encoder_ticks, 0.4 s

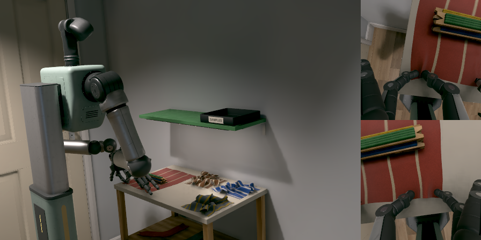R joints 10 19 -76 106 54 -82 118, 366 -20 19, 36 0 -93, -8 -100 -3, 41, tips 0 -22 145, 23 103 129, 0 36 147, -23 102 129. L joints -16 26 -36 118 11 -74 130, 365 143 18, 35 -1 -94, 11 -99 6, 4, tips 0 10 144, 23 -101 130, 0 -12 145, -23 -100 131. Torso joints 846. Base. Camera -725 -1553 701, 66 73 -18, 74 -67 -6
2162,2265,1186,3258,2659,1112,3387,41,0,-22,145,23,103,129,0,36,147,-23,102,129,1864,2344,1641,3394,2169,1208,3527,4,0,10,144,23,-101,130,0,-12,145,-23,-100,131,846,0,0,2048

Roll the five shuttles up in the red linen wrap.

2133,2253,1220,3254,2638,1135,3374,25,0,-14,145,23,103,129,0,38,147,-23,103,130,1864,2342,1643,3392,2167,1209,3527,7,0,11,144,23,-101,131,0,-13,146,-23,-100,131,846,0,0,2048
